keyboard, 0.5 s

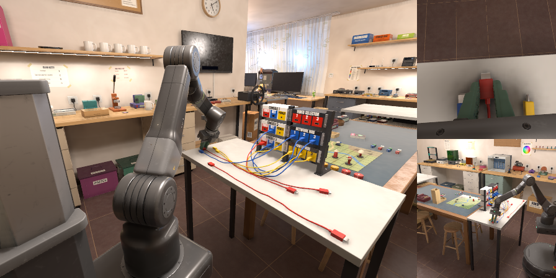R -29 381 1050, -30 87 40, 79 0 61, 19. Base. Camera 399, 0 30 95, 100 0 0

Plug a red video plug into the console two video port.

> d27 r40 s9 e12 x19
